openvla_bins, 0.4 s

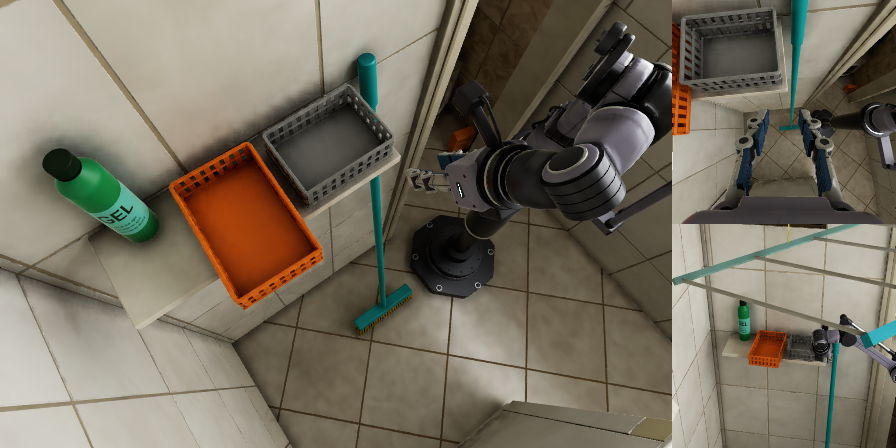R 131 -73 565, -29 -17 94, 88 -44 19, 40. Camera 579, -1 -35 -94

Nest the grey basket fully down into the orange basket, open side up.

101 82 114 164 108 116 97
